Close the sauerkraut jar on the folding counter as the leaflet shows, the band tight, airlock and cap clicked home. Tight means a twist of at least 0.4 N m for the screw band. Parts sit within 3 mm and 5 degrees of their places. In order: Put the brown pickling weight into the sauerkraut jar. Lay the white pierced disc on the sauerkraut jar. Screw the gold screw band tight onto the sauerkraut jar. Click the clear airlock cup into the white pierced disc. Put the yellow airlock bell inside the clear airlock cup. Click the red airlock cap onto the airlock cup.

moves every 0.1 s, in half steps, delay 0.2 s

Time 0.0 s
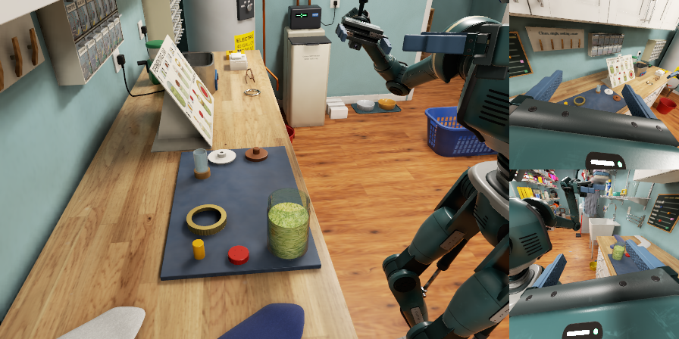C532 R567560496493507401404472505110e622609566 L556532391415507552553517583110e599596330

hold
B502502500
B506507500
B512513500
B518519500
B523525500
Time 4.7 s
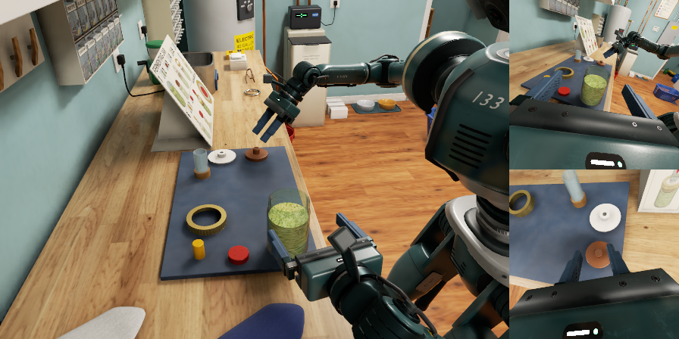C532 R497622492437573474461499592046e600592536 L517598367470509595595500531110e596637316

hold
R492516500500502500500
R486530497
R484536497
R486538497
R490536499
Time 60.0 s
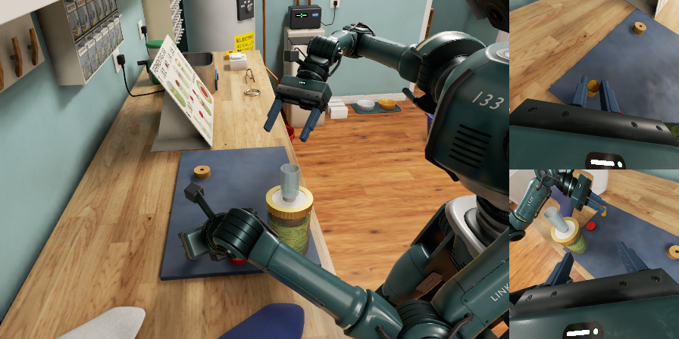C532 R510590433454564439420500559081e569567532 L467623393457560567584501553022e555620330

Re502494500 L558408508e493488488
L564408510
L568410510
L569412510
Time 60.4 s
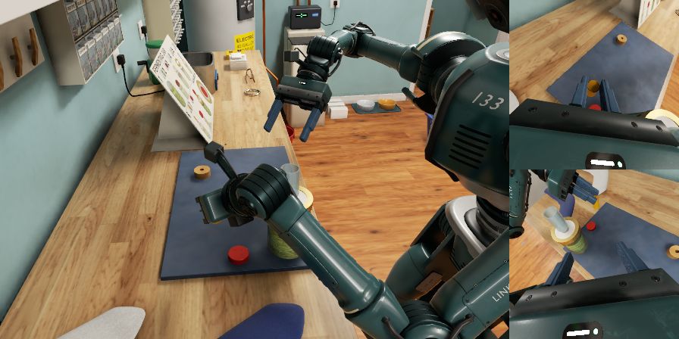C532 R510590433454564438419500559081e569566532 L478604394456560567584501554022e554618328

L571414510502502498500
L571418512e477474509
L568426510e477474513
L554448509
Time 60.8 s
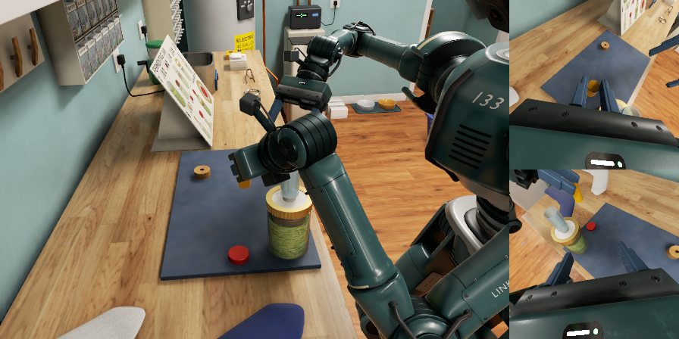C532 R510590433454564438419500559081e569566532 L493586396457560567584500554022e550613326

L536472506
L520488503
L512492503
L506496502
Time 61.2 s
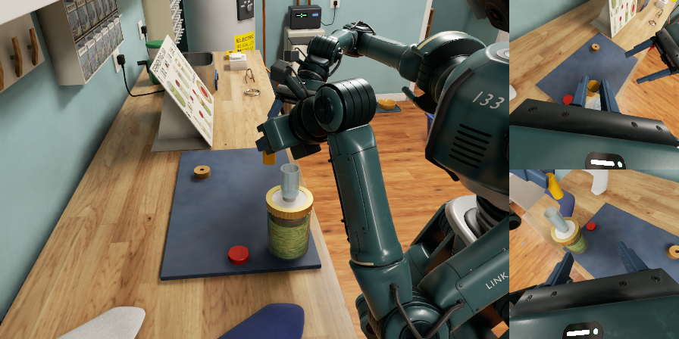C532 R510590433454564438419500559081e569566532 L503576397457560568584500553022e547609328

hold
L500500500
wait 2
L512502499e503498484
L524504499e506494470
